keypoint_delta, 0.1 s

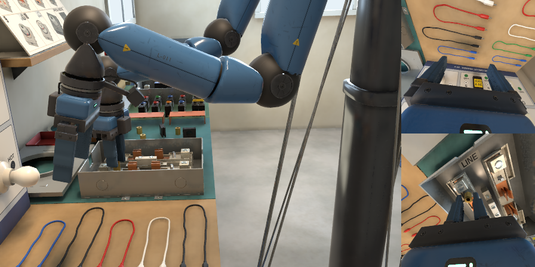R -228 400 914, 0 100 0, 35 0 94, 25. L -229 273 618, -24 97 -5, 2 -5 -100, 94. Base. Camera 475, -1 35 94, 100 3 0

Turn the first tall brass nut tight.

R500500500508500523491500477 L500500500 B500500500
